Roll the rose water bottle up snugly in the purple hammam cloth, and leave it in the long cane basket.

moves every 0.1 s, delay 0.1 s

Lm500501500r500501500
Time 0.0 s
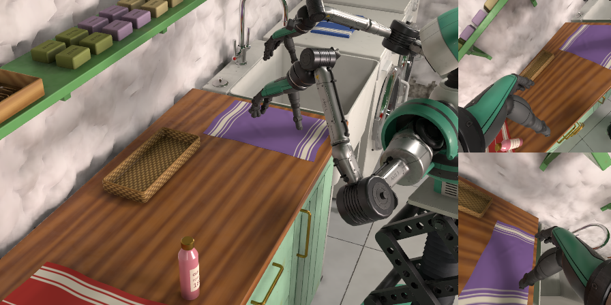C532 R543696695501600500423500564096t515488623i521606624m504606625r487607622l472604602e638679703 L532683580499600500577501436096t515512623i521394624m504394625r487393622l472396602e574693508

R505499502 L499502496502498500500t500499500i500501500r500504500l500503501
R513498504 L496507490505495501500t500491503i500505502m500503501
R527496509 L493514479509490501500t500498501i500502501m500503500r500502500l500501501
R540494514 L489521468514486502500t500499501i500502501l500502501
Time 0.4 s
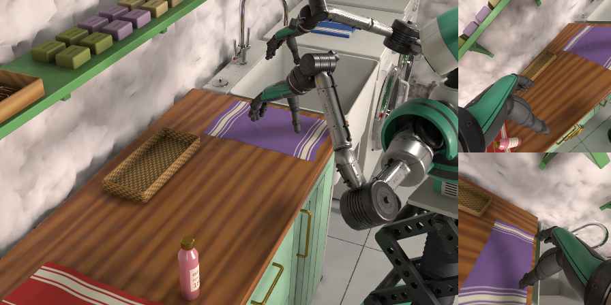C532 R547696697501600500423500564096t515488623i521606624m504606625r487607622l472604602e642679707 L530686576498600506581505442095t515507625i521397625m504396626r488397622l472398603e579697505

R551492518 L487526460518482502500
R558492520 L485529456520480503500l500501500e557543486
R561491521 L485531455521479503500l500498499e559542493
R561492521 L485532455521479502500
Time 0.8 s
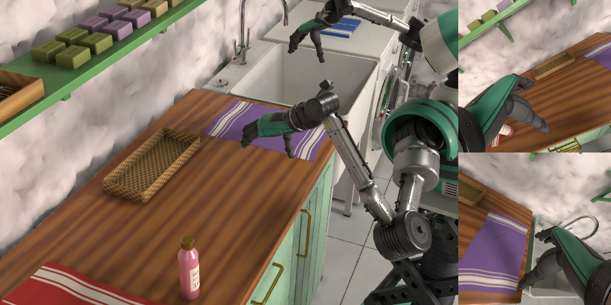C532 R569693704500600501423500564096t515488623i521606624m504606625r487607622l472604602e660682719 L524697560489594531593521469096t515509624i521398626m504397625r488397622l472399604e601714499

R561492521 L484532456521479502500l500499500
R560491521500500500500 L484532456520478503500
R558492521 L484532456520478503500
R555493519 L485532456520479502500
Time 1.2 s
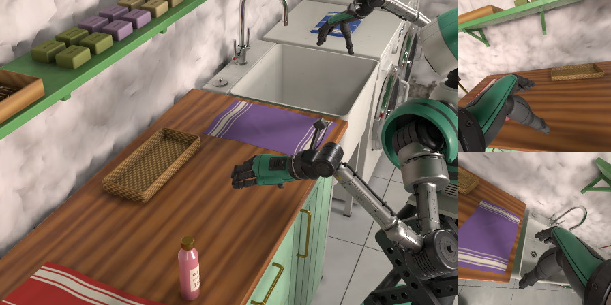C532 R593690713499600501423499564096t515488623i521606624m504606625r487607622l472604602e682684725 L517710543473581552596528505095t515508624i521398626m504397625r488397622l472398604e619730504

R545494516 L485532456520479502500e527527520
R532495511 L485533457520479503500e522525521
R518497506 L484533457520479503500
L484533457521478502500
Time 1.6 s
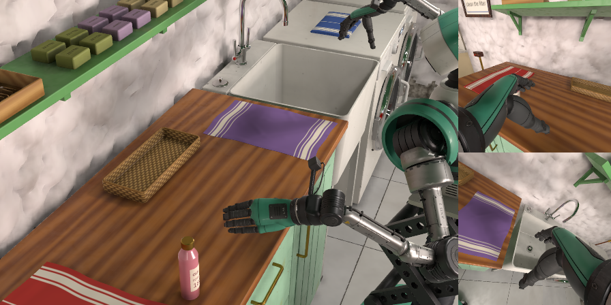C532 R608688718499600500423499564096t515488623i521606624m504606625r487607622l472604602e695685725 L511722525454563563588525540096t515508624i521398626m504397625r488397622l472398604e628740513

R501499501 L484532457521478502500
L485533458520478502500
L486532459520479502500
L486530461519480502500
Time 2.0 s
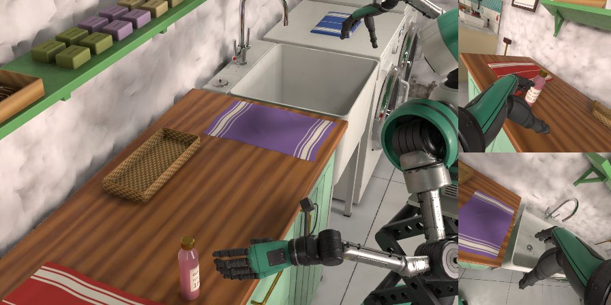C532 R608688718500600500423500564096t515488623i521606624m504606625r487607622l472604602e695685725 L504735508433543561571512569096t515508624i521398626m504397625r488397622l472398604e628749522

L488524468516483502500
L491518477511488501500
L495509487506493501500
hold
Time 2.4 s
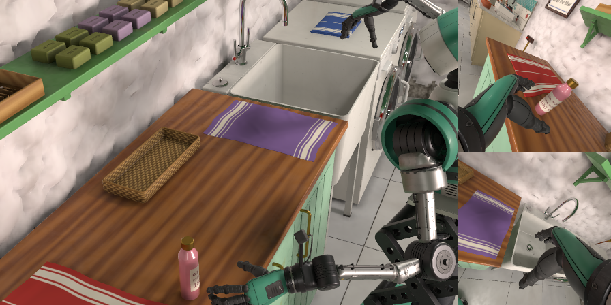C532 R608688718500600500423500564096t515488623i521606624m504606625r487607622l472604602e695685725 L500743498422531555558500582096t515508624i521398626m504397625r488397622l472398604e624753527

L500500499
L500499500
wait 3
L500498500
hold
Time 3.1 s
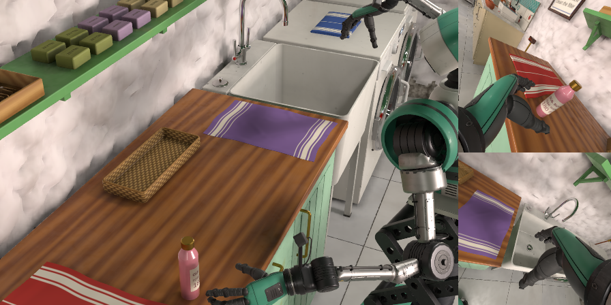C532 R608688718500600500423500564096t515488623i521606624m504606625r487607622l472604602e695685725 L500742498422531554557500582096t515508624i521398626m504397625r488397622l472398604e624753527

hold
hold
L494501501t500495500i500501500m500503500r500503500
L487502504500499500500t500489501i500507500m500509500r500509500l500504502
L477503507t500494500i500510500m500512500r500512500l500507503
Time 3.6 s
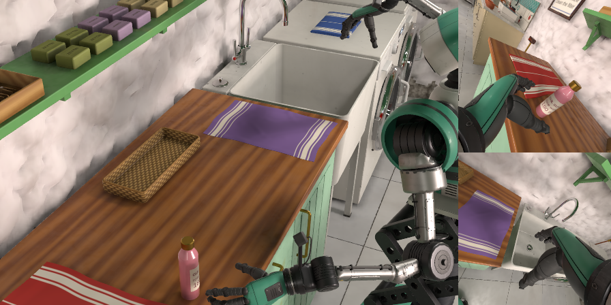C532 R608688718500600500423500564096t515488623i521606624m504606625r487607622l472604602e695685725 L498742498422531554557500582091t515505624i521400626m504399625r488399622l472398604e622753527

L470504510t500495500i500509499m500505500r500505500
L467502513t500497500i500503500m500504500r500504500l500505502
L469502514t500496500
L474501514500499499500t500489501i500503501m500505500
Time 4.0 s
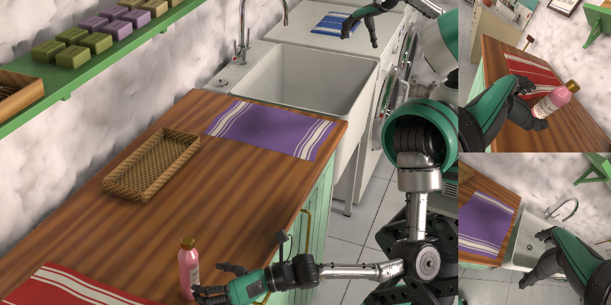C532 R608688718500600500423500564096t515488623i521606624m504606625r487607622l472604602e695685725 L487744502422531554557500582075t515498624i521409626m504408625r488408622l472406607e612754528

L479500513t500498500i500501500m500501500
L485499510t500493500i500504500m500502500
L490500506500500500500t500505499i500499499m500499500l501503501
Lm500499500
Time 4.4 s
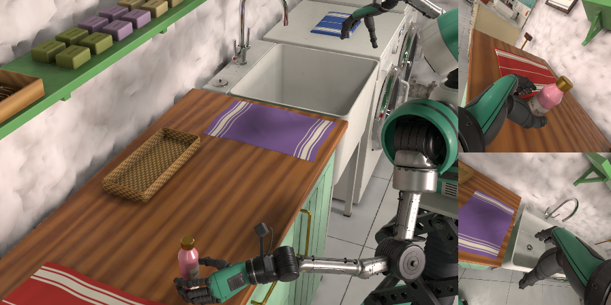C532 R608688718500600500423500564096t515488623i521606624m504606625r487607622l472604602e695685725 L479744507422531554557500583065t515491625i521412626m504411625r488409622l472407608e606754529

L499499501
hold
hold
L500500500t500496500i500504500m500503500r500503500l500505501
Lt500490500i500509500m500508500r500508500l500511501
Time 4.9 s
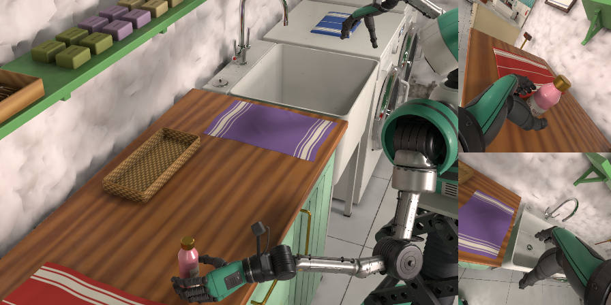C532 R608688718500600500423500564096t515488623i521606624m504606625r487607622l472604602e695685725 L478744508422531554557500582072t515497624i521410625m504410625r488409622l473410609e606754529

Lt500487500i500513500m500512500r500512500l500513500
Lt500488500i500513500m500512500r500512500l500511500
Lt500489500i500511500m500512500r500512500l500504500
Lt500496500i500501500m500499500r500504500l500498500
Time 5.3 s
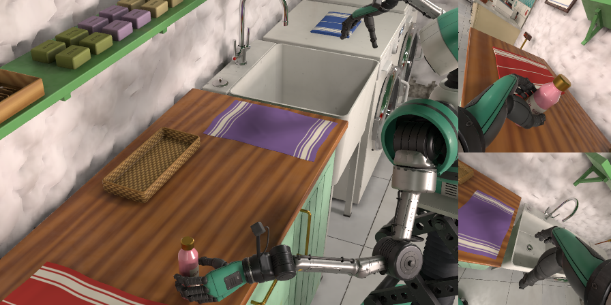C532 R608688718500600500423500564096t515488623i521606624m504606625r487607622l472604602e695685725 L478744508422531554557500582046t516484624i521425625m504423625r488422622l473425609e606754529

Lt500487498i500503499m500498499l500497500
Lt502475494i500508498m500501498r500498500
Lt501474494i500512498m500504499
Lt501473492i499519496m500510498r500506499l500502500
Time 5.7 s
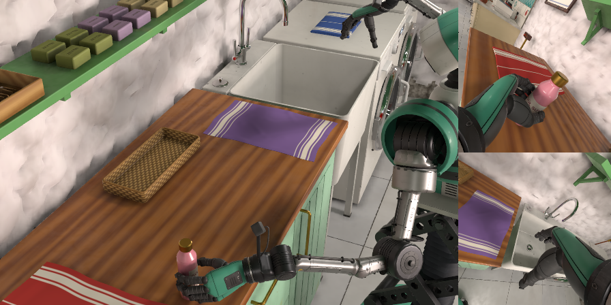C532 R608688718500600500423500564096t515488623i521606624m504606625r487607622l472604602e695685725 L478744508422531554557500582041t517479624i521424625m504423625r488424622l473422609e606754529

Lt500474493m500511498l500506500
hold
hold
Lt501472492m501508498
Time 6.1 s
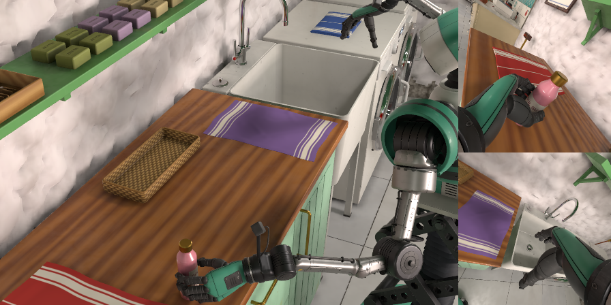C532 R608688718500600500423500564096t515488623i521606624m504606625r487607622l472604602e695685725 L478744508422531554557500582041t516480624i521425625m504424625r487426622l473428609e606754529

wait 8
L500501500
hold
hold
L500498500t500472492r501505499
L500495500
L500487501
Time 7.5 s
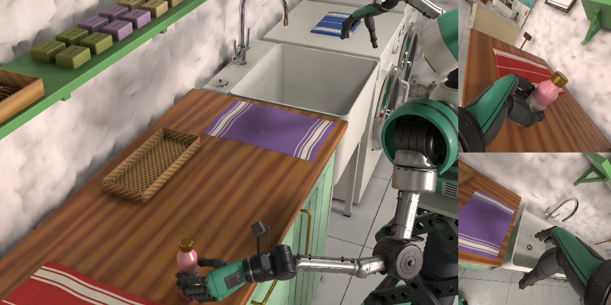C532 R608688718500600500423500564096t515488623i521606624m504606625r487607622l472604602e695685725 L478744508422531554557500582041t515480624i520425625m504424625r488426622l473428609e606754529

L501478504
L502472514497502500500
L502471525495504499500
L503474539493505499500
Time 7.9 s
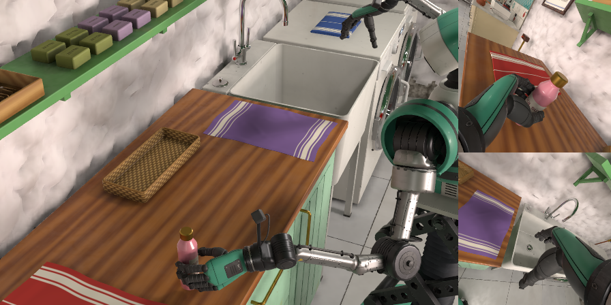C532 R608688718500600500423500564096t515488623i521606624m504606625r487607622l472604602e695685725 L478734513423533555559502581041t515480624i520425625m504424625r488425622l473428609e604753529

L503478549491506499500
L504482557490508499500
L504483561489509499500
L504484563489509498500
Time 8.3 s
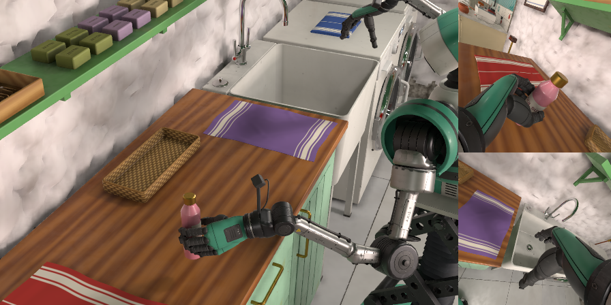C532 R608688718500600500423500564096t515488623i521606624m504606625r487607622l472604602e695685725 L480727535429542557566512574041t515480624i520426625m504424625r488425622l473428609e603754531

L504484564488509498500
L504483563488509499500
L504483563489509499500
L504484563489509498500
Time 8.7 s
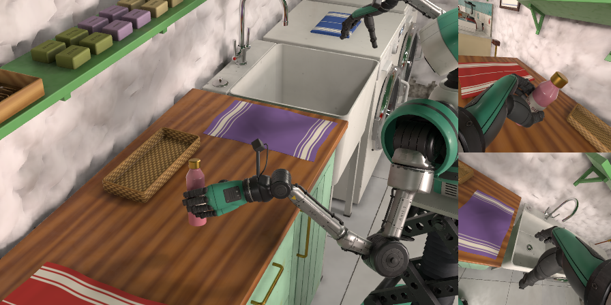C532 R608688718500600500423500564096t515488623i521606624m504606625r487607622l472604602e695685725 L481721561437553557575521563041t515480624i520426625m504424625r488426622l473428609e596753532

L504484563489509498500
L507484562488509498500e469483499
L511484562487510499500e467480499
L516485560485512498500e466477499
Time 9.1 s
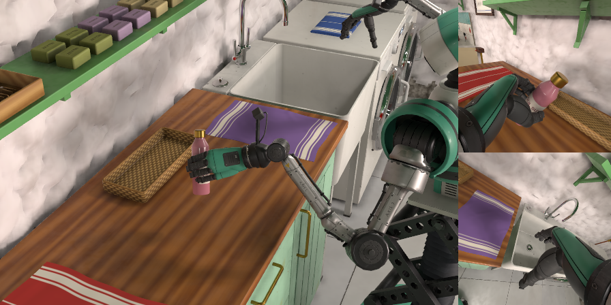C532 R608688718500600500423500564096t515488623i521606624m504606625r487607622l472604602e696685725 L484716587446564554583529548041t515480624i520426625m504424625r488426622l473428609e583746532

L521487559483513498500e465475502
L526487558482514497500e464472505
L530489557481515497500e464471510
L532490556481515497500
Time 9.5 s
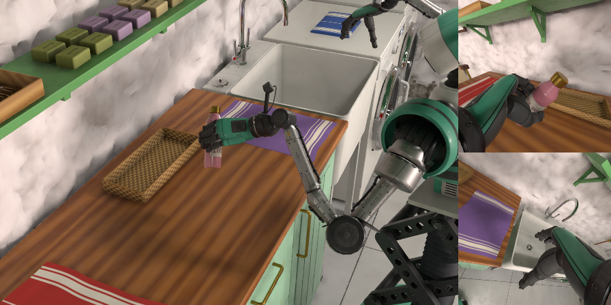C532 R608688718500600500423500564096t515488623i521606624m504606625r487607622l472604602e696685725 L494712611458579545591535524041t515480624i520426625m504424625r488426622l473428609e569735534

L532490556481515497500
L532489557481515497500
L532489558481516496500
L532490559481516496500
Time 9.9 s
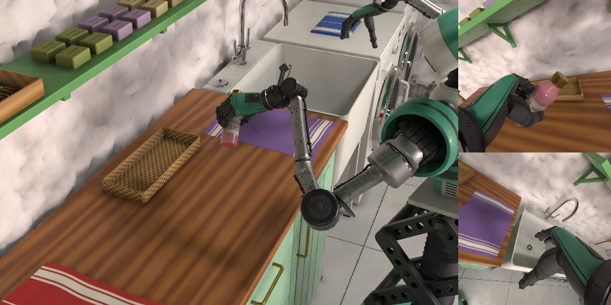C532 R608688718500600500423500564096t515488623i521606624m504606625r487607622l472604602e696685725 L508709633469591529594533496041t515480624i520426625m504424625r488426622l473428609e555726551

L532490559481516497500
L533489559481516497500
L533489559481516497500
L533490558481515497500
